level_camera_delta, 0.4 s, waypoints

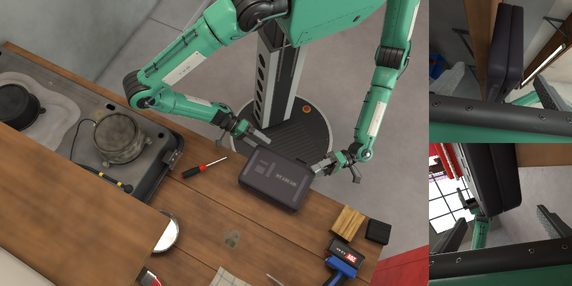R 96 1286 578, 81 37 -45, -30 93 23, 110. L 279 1299 455, -92 1 -40, -1 -100 1, 110. Camera 1321, -6 91 41, 100 7 0

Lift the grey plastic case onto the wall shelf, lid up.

R512508475479544486500 L487499492500500500500
